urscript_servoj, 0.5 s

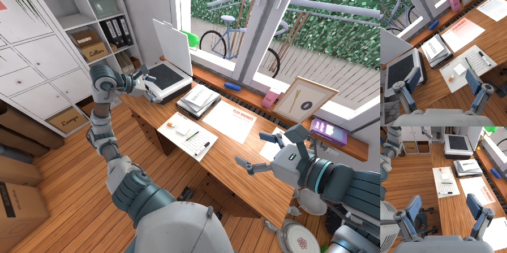R joints 96 27 -32 127 -82 88 24, 326 2 480, 26 77 -58, 96 -23 12, 96. L joints 28 73 37 121 -87 100 -15, 394 444 422, 76 -21 -62, -52 -77 -37, 96. Torso joints 290. Base. Camera 99 45 812, 46 33 -83, 59 -81 0
servoj([1.6787, 0.4732, -0.5623, 2.2156, -1.4300, 1.5409, 0.4238]) # right
rq_move(0) # right
servoj([0.4875, 1.2762, 0.6466, 2.1048, -1.5267, 1.7398, -0.2688]) # left
rq_move(0) # left
set_torso([0.290])
set_base([0.000, 0.000, 0.0000])

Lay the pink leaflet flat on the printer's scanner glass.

servoj([1.6847, 0.4673, -0.5674, 2.2163, -1.4324, 1.5417, 0.4312]) # right
servoj([0.4864, 1.2693, 0.6564, 2.1020, -1.5266, 1.7491, -0.2733]) # left
set_base([-0.006, 0.010, -0.0541])
